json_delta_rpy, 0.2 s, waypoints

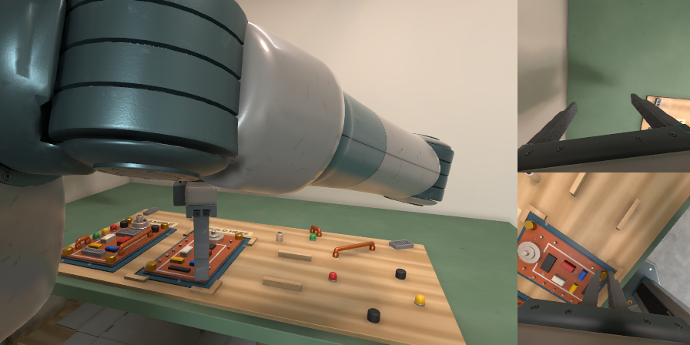R 403 -164 36, 0 0 -100, -95 -31 0, 17. L 804 276 112, 0 0 -100, 8 -100 0, 128. Base. Camera -135 -332 328, 97 13 -20, 14 -99 3

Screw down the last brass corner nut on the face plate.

{"right": {"position": {"x": 0.4, "y": 0.1, "z": 1.3}, "rotation": {"roll": 0.0, "pitch": 0.1, "yaw": 0.5}, "grip": 0.00}, "left": {"position": {"x": 0.1, "y": -0.5, "z": 0.1}}, "base": {"forward": 0.1, "left": 0.3, "turn_left": 0.0}}
